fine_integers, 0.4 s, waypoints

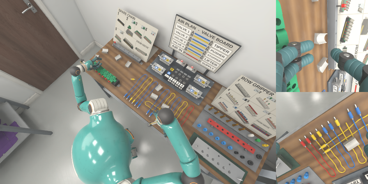R 372 11 1088, 0 0 -100, 0 100 0, 126, tips 0 -75 146, 12 74 147, -12 74 147. L 127 671 973, 74 45 -51, 49 17 86, 25, tips 0 22 145, 12 -20 147, -12 -20 147. Base. Camera 251 -63 1905, 8 36 -93, 93 -35 -6
37187,1091,108765,24,31410,13,12610,0,-7489,14558,1152,7363,14674,-1151,7363,14674,12698,67090,97308,12920,20230,12303,2506,0,2188,14546,1152,-2029,14680,-1151,-2027,14667,0,0,0

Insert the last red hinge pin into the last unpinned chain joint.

37191,1084,108760,25,31414,11,12610,0,-7487,14559,1152,7360,14675,-1152,7360,14675,17492,72340,97306,6461,23960,8368,2567,0,2219,14555,1152,-2064,14690,-1151,-2066,14677,11,-14,1
